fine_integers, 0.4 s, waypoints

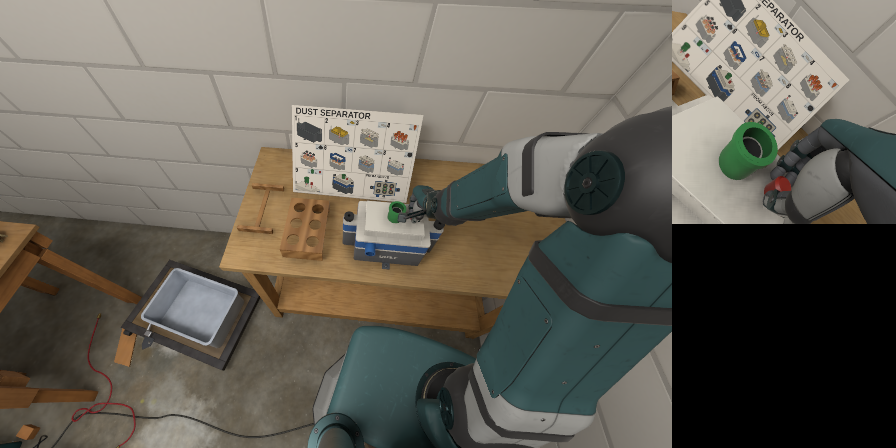R 480 144 182, 1 0 -100, 96 29 1, 13, tips 15 34 124, 21 60 125, 4 63 125. Base. Head 21 58. Camera 4 197 826, 49 19 -85, 35 -94 0
48022,14364,18231,18755,25187,110,1260,1540,3390,12395,2139,6025,12507,403,6275,12472,0,0,0,3602,10168

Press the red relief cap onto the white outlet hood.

48020,14370,17225,18760,25192,93,0,1724,5616,11578,2034,4551,11918,412,5530,12205,1,1,1,3602,10168
